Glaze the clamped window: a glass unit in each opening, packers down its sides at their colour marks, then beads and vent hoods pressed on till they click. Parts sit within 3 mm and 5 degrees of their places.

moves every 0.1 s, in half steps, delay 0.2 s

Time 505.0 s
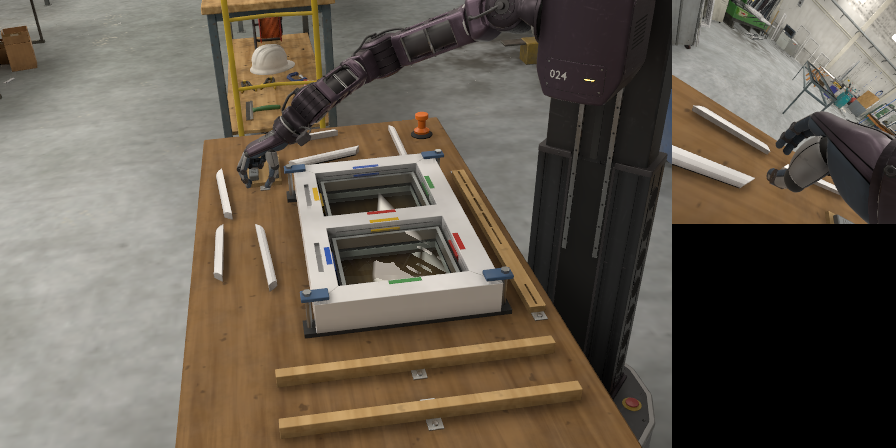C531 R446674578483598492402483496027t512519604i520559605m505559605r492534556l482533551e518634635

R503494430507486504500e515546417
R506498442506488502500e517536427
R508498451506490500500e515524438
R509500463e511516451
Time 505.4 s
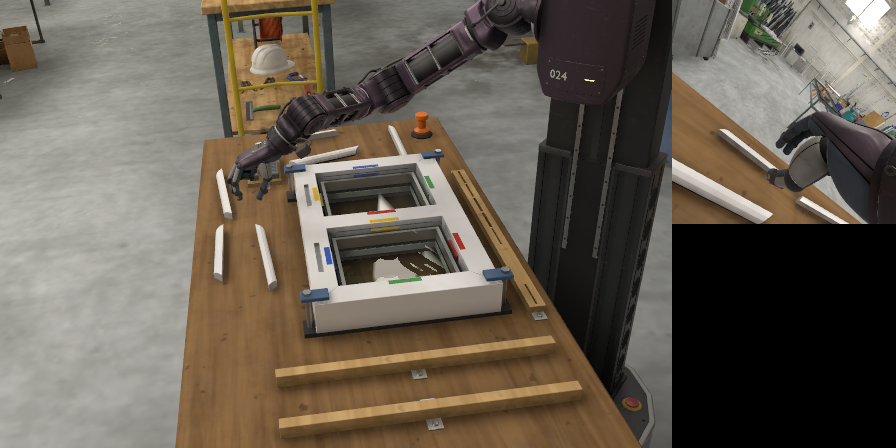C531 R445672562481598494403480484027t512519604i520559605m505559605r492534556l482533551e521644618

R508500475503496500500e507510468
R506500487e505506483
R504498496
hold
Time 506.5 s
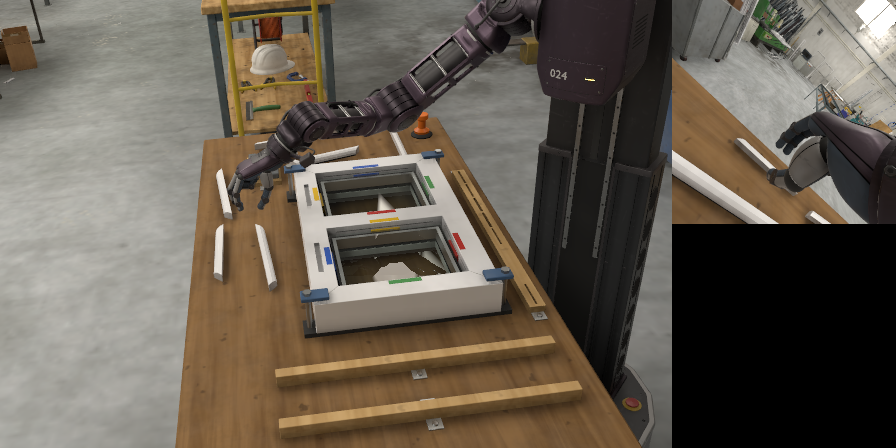C531 R446672556481598496404481480027t512519604i520559605m505559605r492534556l482533551e523647611

hold
R503532500
R503564500501498499500
R503586500
R503582500
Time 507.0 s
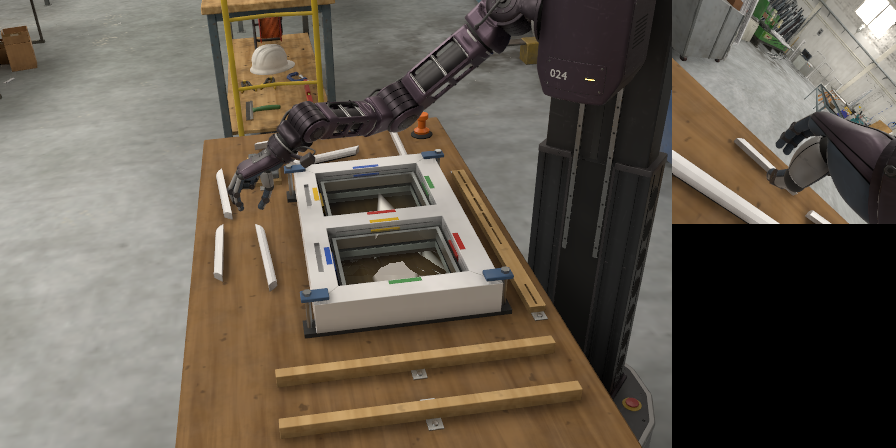C531 R446676557481598496404481480027t512519604i520559605m505559605r492534556l482533551e524648611

R503572500
R504558501
R503530500
R503512500
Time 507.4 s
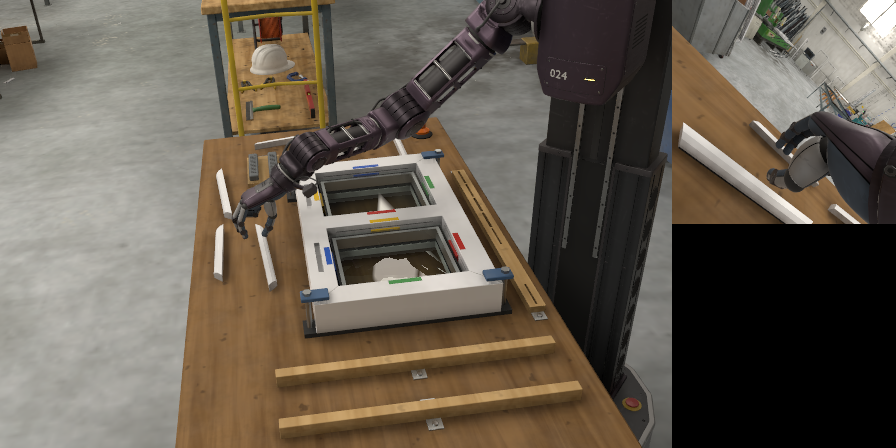C531 R446693557482598496404482479027t512519604i520559605m505559605r492534556l482533551e527651608

hold
hold
hold
R503502500502500491500
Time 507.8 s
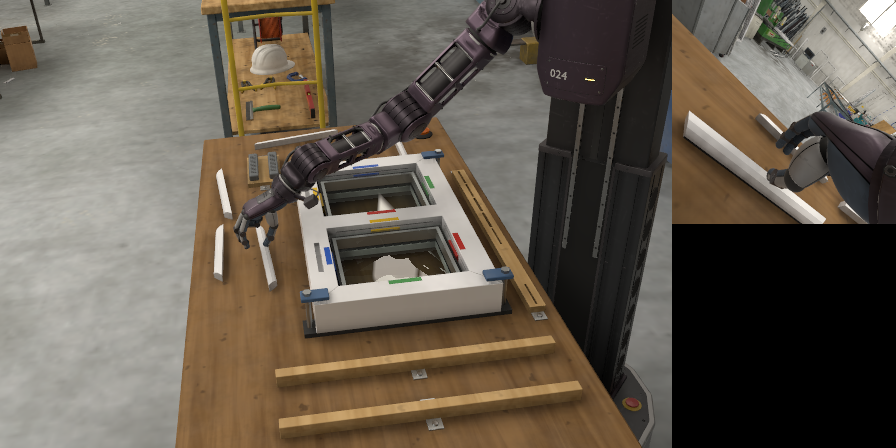C531 R446695557482598496404482479027t512519604i520559605m505559605r492534556l482533551e528651608

R501506499504500480500
R500510500507500474500
R500514500506502476500
R503518500503502484500
R501520499501500493500
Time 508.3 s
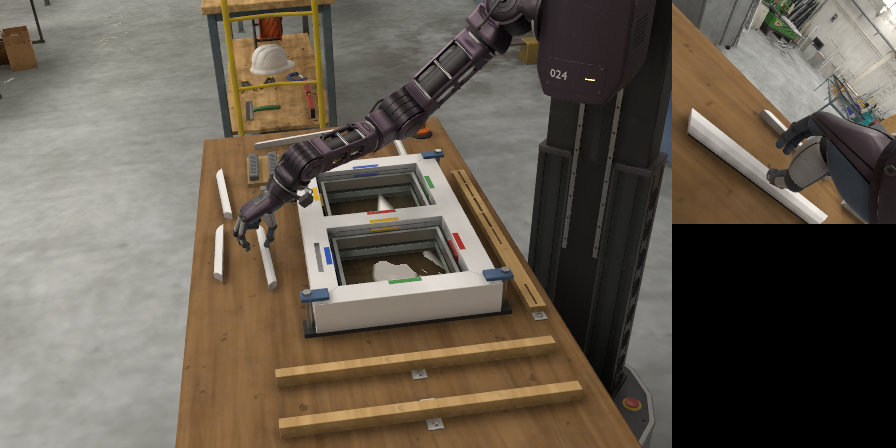C531 R446697557495600499402495479027t512519604i520559605m505559605r492534556l482533551e524647603

R494512498
R484504497
R477502496t501500500
R478498494
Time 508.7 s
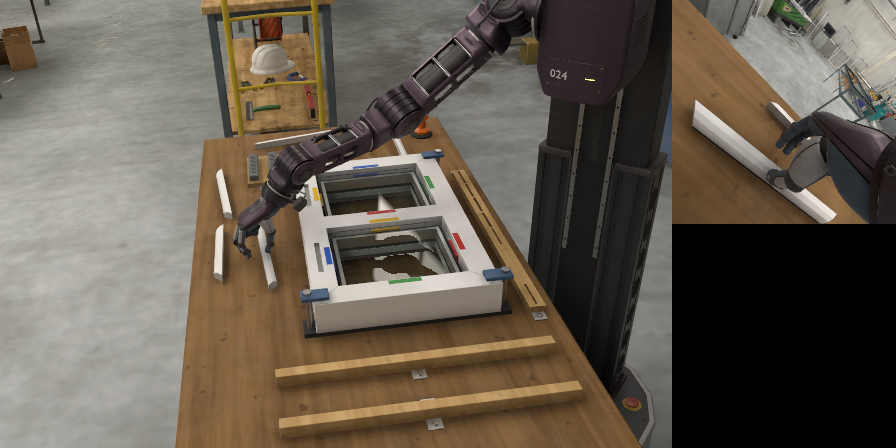C531 R445700556500600500402500479028t512519604i520559605m505559605r492534556l482533551e523644599

R491488498499500504500t501501500
R507478501498500511500
R519476506497500519500
R524478506494500524500
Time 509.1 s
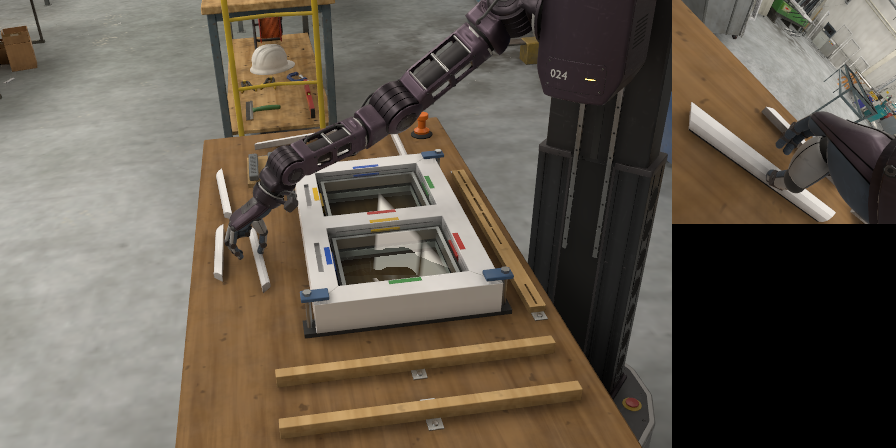C531 R442699556499600500402499479028t513518604i520559605m505559605r492534556l482533551e522643598

R523484504496500523500
R519490503495500517500
R510494501
R506498500499500504500
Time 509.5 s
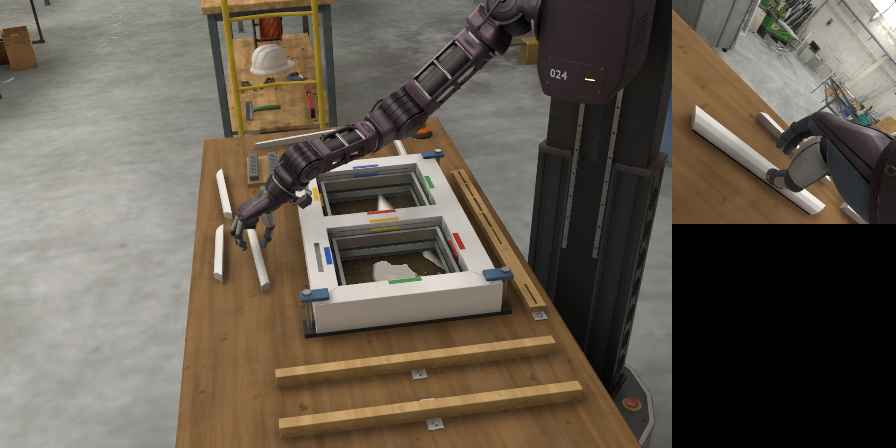C531 R445695556484599497404484479028t513519604i520559605m505559605r492534556l482533551e527651607

R503498500
hold
hold
R501518499500498500500
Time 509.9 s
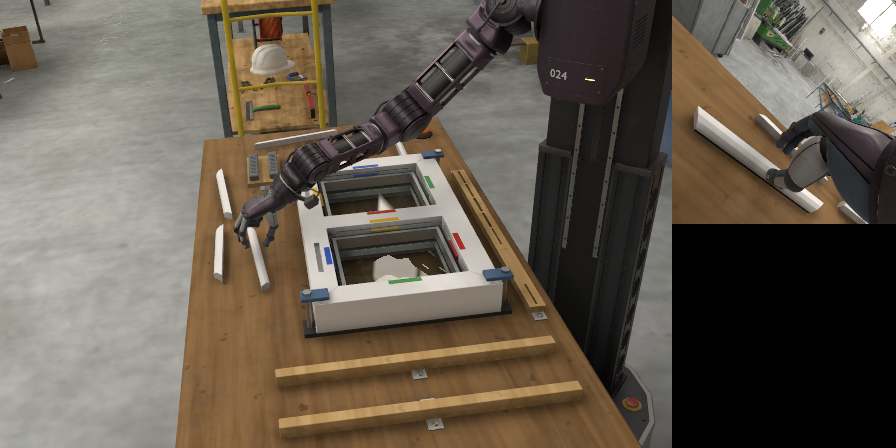C531 R446695557481598496404481479028t513519604i520559605m505559605r492534556l482533551e528652608

R501536499500496500500
R501542499500496500500
R501532499
R503518500500498500500
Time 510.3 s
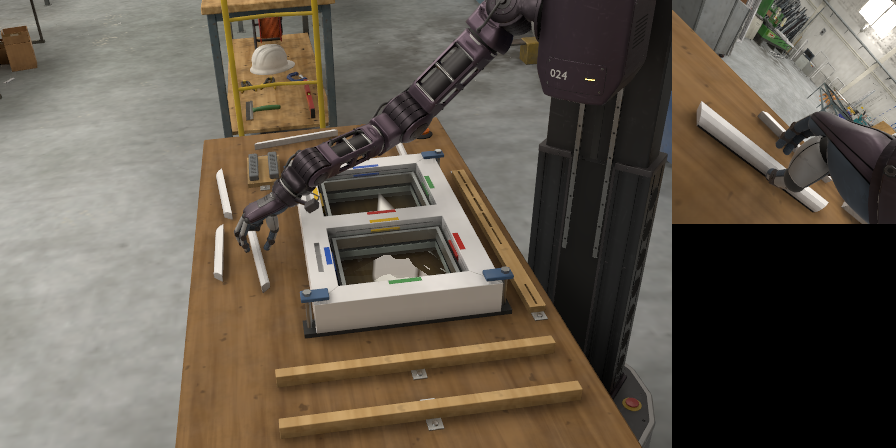C531 R446700556482598496404481478028t513519604i520559605m505559605r492534556l482533551e528652607

hold
R503504500
Rt500499501
Rt500503500i500495500m500495500
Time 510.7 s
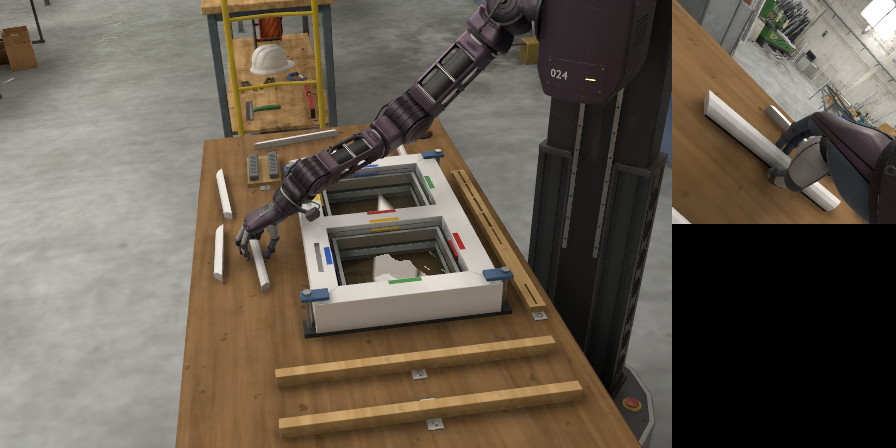C531 R446702556482598496405481477027t513520604i520559605m505559605r492534556l482533551e528652606

hold
Rt500504500i500495500m500495500
Rt500504500i500494500m500495500
Ri500495500m500495500
Rt500504500i500494500m500495500
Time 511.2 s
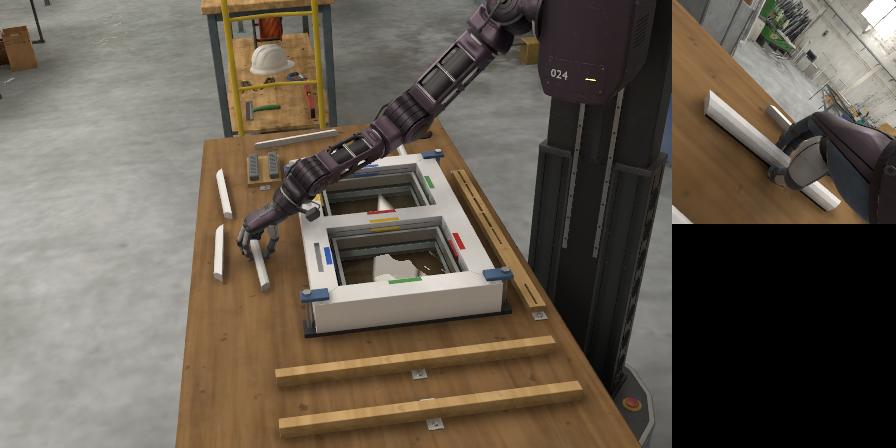C531 R446702556482598496405481477019t513523604i520554605m505554605r492534556l482533551e528652606

Rt500502499i500498499m500499499
Rt501507498i499497498m500498498r500500498l500500499
Rt501511497i499495498m500496498l501500498
Rt501512497r500500497
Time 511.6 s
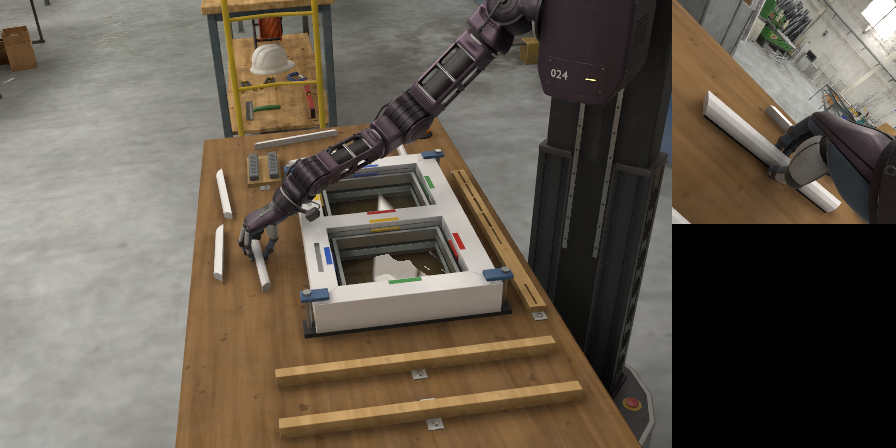C531 R446702556482598496405481477015t513523604i520551605m505551605r492534555l482533550e528652606

Ri499494498l501500498
Rm499495498r500500498l501500498
Rr500500498l500500498
Rr500500498l500500498
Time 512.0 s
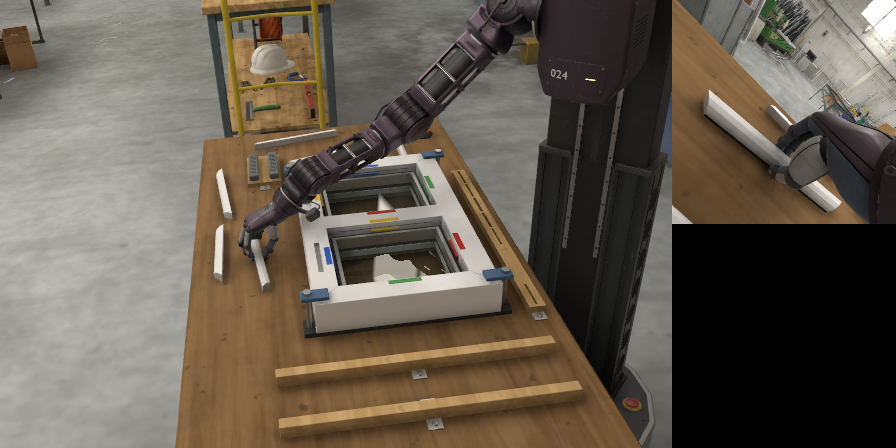C531 R446702556482598496405481477014t513524604i520550605m505551605r492534553l483533548e528652606

hold
R501498501r500500498l500500498
R501478501
R500452500
R501416499t501512497r500501498l500501499
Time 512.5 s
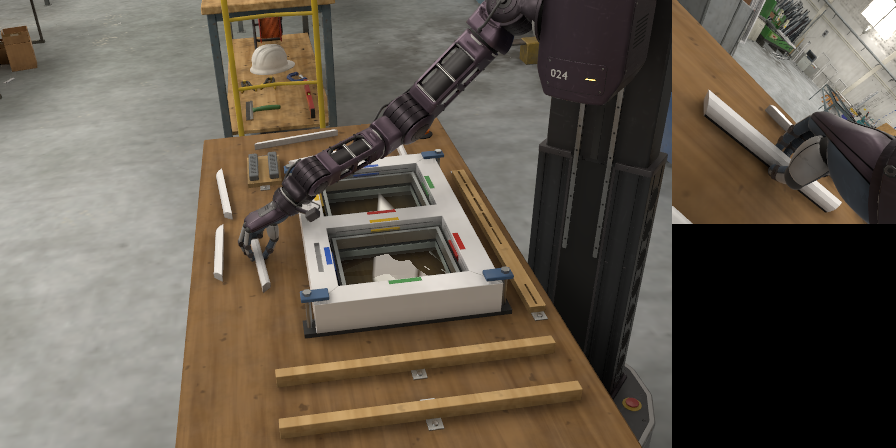C531 R446701556482598496405481477014t513524604i520550605m505551605r492533550l482533545e528652606

R507392498500498500500e481482531
R525382487500486500500e480482538
R545394476500472500500e484484542
R570432460500456500500
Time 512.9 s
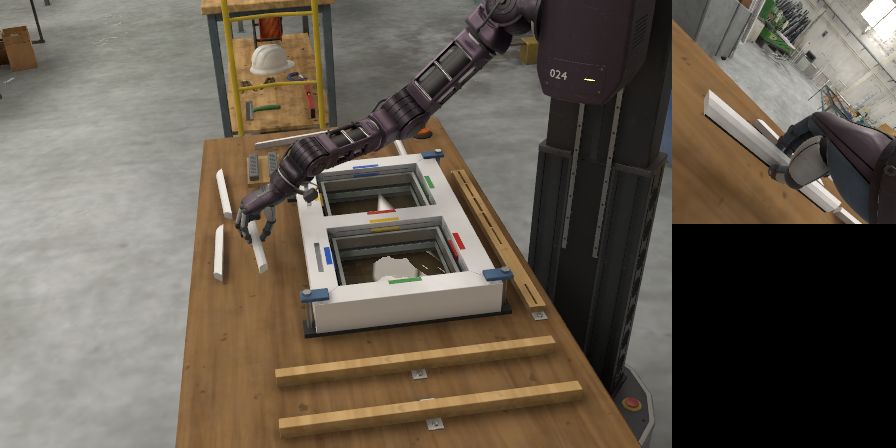C531 R447683555482598495405481474013t513524604i520550605m505551605r492534548l482534544e525649612

R586468451500444500500r499501499l500501499
R597492445500438500500
R599498443500436500500
R597498445499438499500
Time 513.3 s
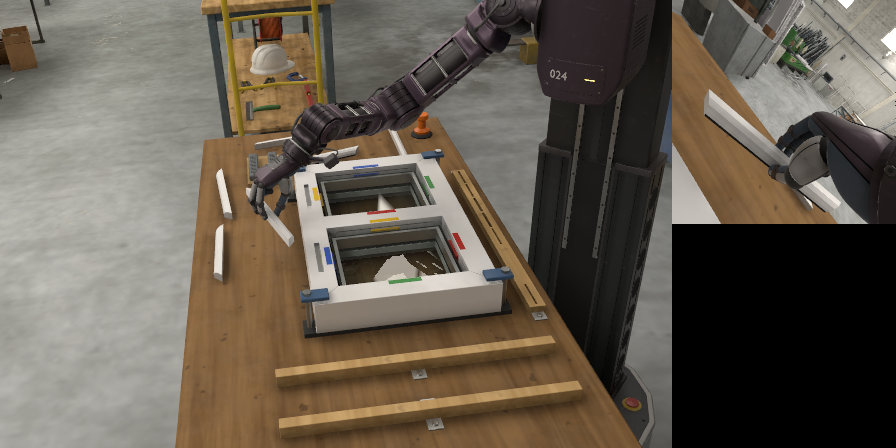C531 R460674548483598490417481448013t513524604i520550605m505551605r492535547l482535543e525649619

R597500445499436499500
R599500443499436499500
R596500443500438500500
R597500442501438499500
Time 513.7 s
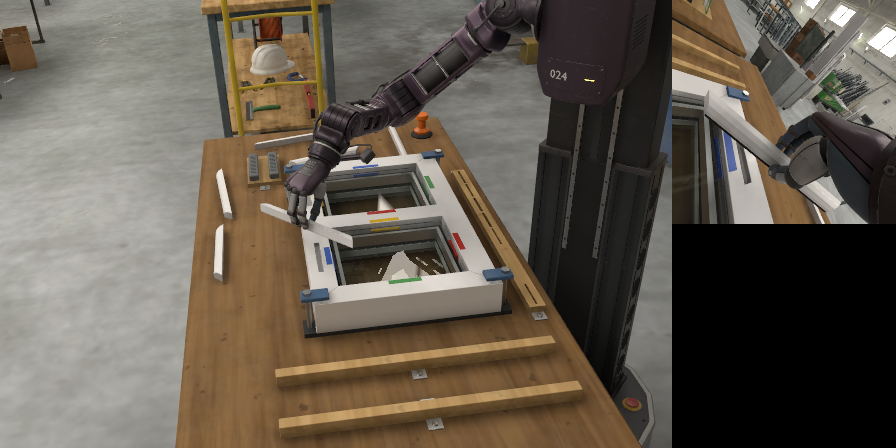C531 R481674536490598484450481415013t513524604i520550605m505551605r491535547l482535543e525648622

R597500442500436497500
R596502443499436499500
R590508446499440499500
R570522458499456499500
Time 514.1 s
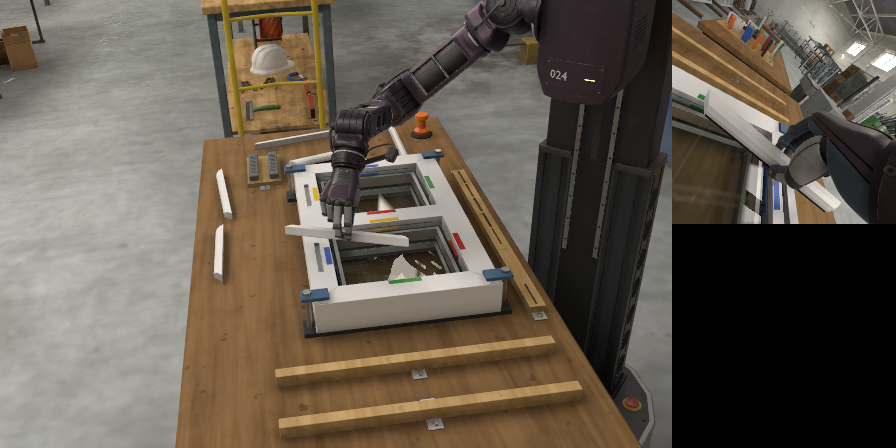C531 R498674526497598482484482403014t513524604i520550605m505551605r491535547l482535543e523647617

R546530472499472499500
R522524487500486500500
hold
hold
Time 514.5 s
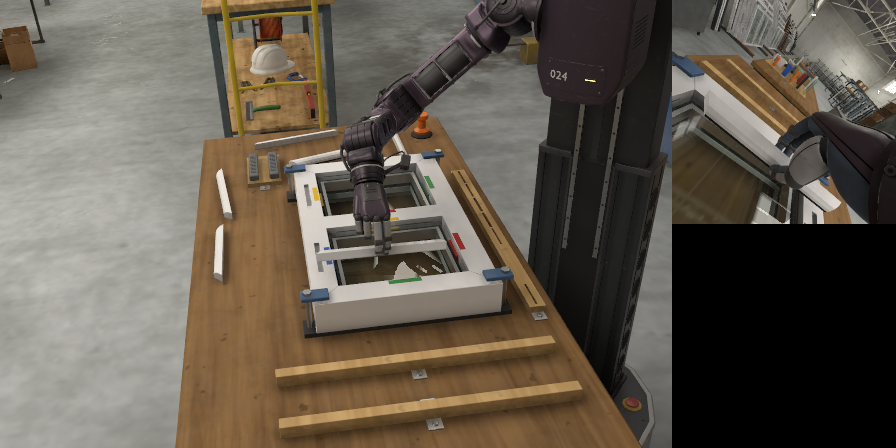C531 R510678519502598481511481402014t513524604i520550605m505551605r491535547l482535543e525649612

hold
R503472500
R506446500
R514432499501500496500
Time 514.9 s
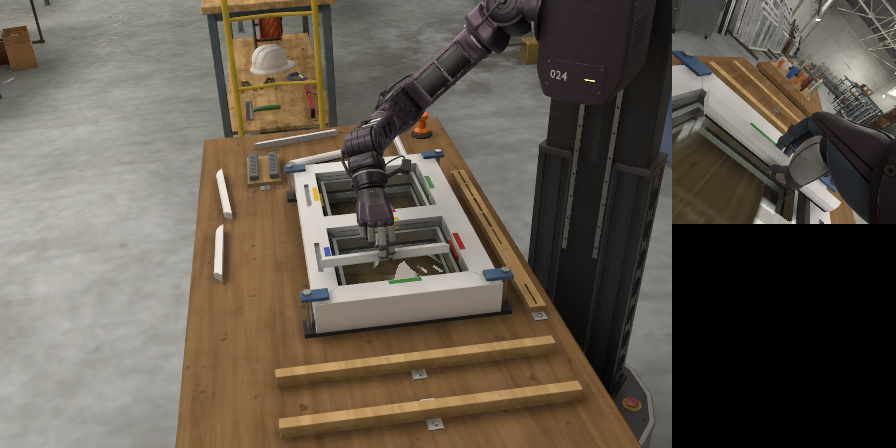C531 R510679518503598482512481403014t513524604i520550605m505551605r491535547l482535543e524648611

R528438501501500490500
R547458501502500483500
R564478500503500476500
R572494500504498471500
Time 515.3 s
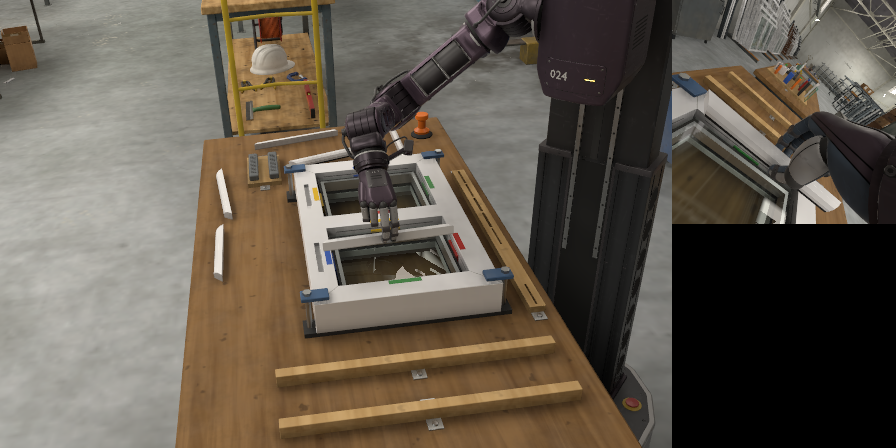C531 R514667519507598482511481402014t513524604i520550605m505551605r491535547l482535543e522646611

R574498498504498471500
R574500501504498471500
R574500501504498471500
R572502500504498471500
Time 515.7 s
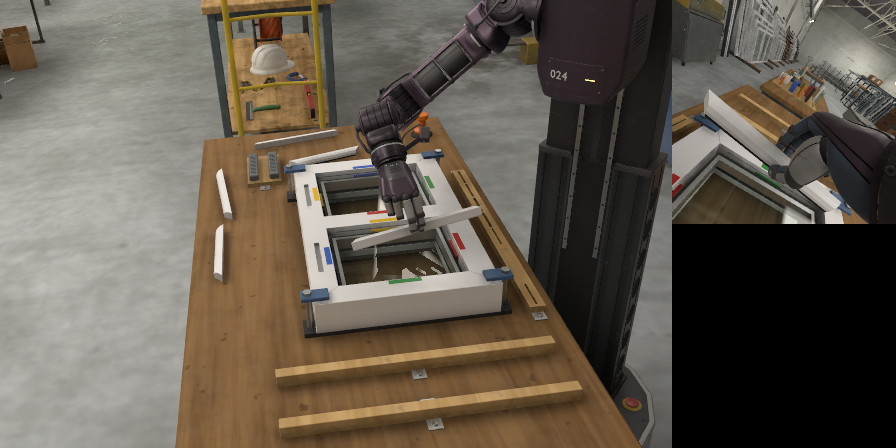C531 R530665519527595485508482402014t513524604i520550605m505551605r491535547l482535543e524649610

R572500500503498473500
R572502500503498473500
R569504500503500473500
R549516493502500480500
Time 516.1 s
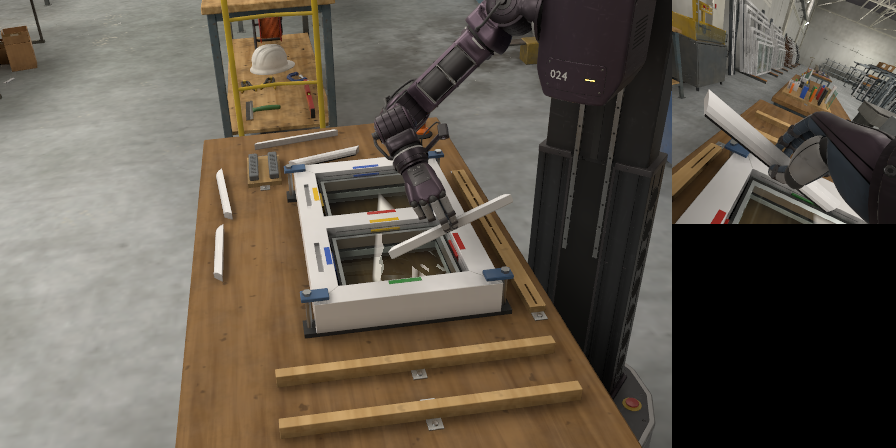C531 R543665519543589487506483402014t513524604i520550605m505551605r491535547l482535543e528653610

R523528486501500490500
R506532481
R499528483
R499518489500500500500
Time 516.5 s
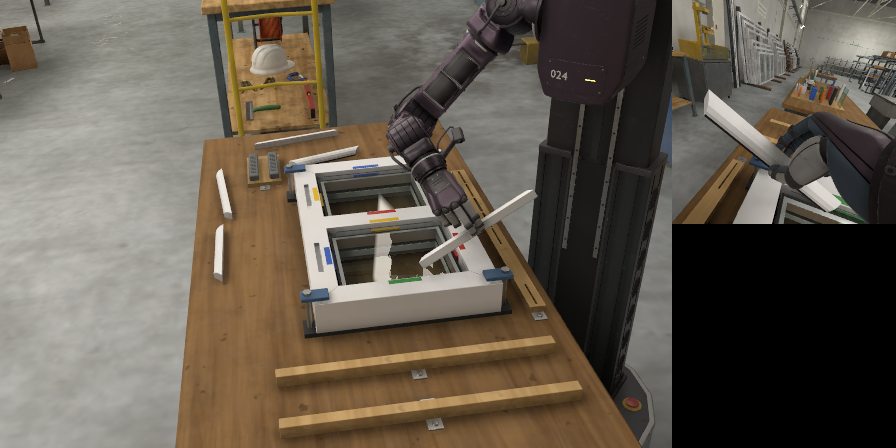C531 R551669517553584488505483402014t513524604i520550605m505551605r491535547l482535543e532656608

R501510496
R503508500
R501506501
R500504500
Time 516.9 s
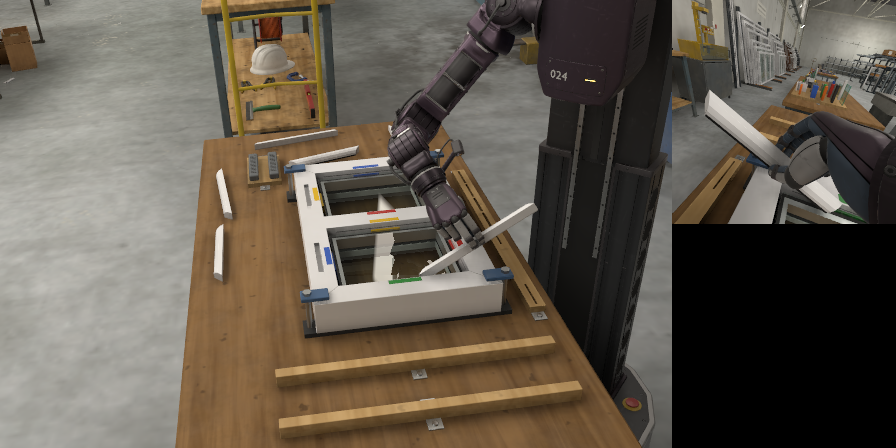C531 R551672515553584488505483402013t513524604i520550605m505551605r491535547l482535543e533657607

R496500499
R496500499
R496500499
R496500499
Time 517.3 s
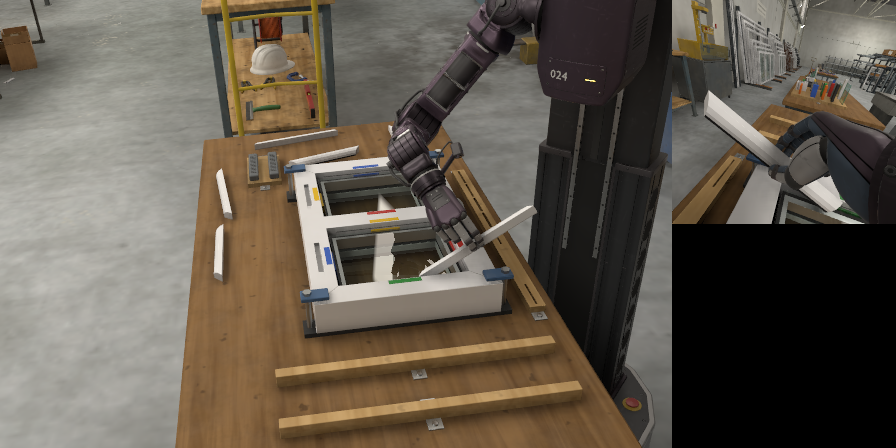C531 R550673515553584488505483402013t513524604i520550605m505551605r491535547l482535543e533657607

R496498499
hold
hold
hold
